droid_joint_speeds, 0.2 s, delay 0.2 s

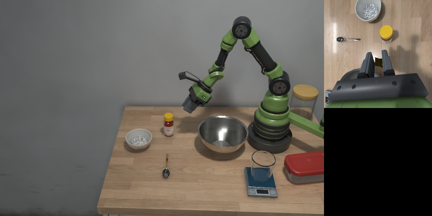R joints 55 32 132 -31 -28 -151, 230 -249 1064, 53 -31 -79, -57 -82 -6, 21. Camera 1015 520 1807, -53 -63 -56, -75 66 -3

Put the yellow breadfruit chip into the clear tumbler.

[-0.79, -0.20, 0.26, 0.33, 0.24, 0.05, 0.79]
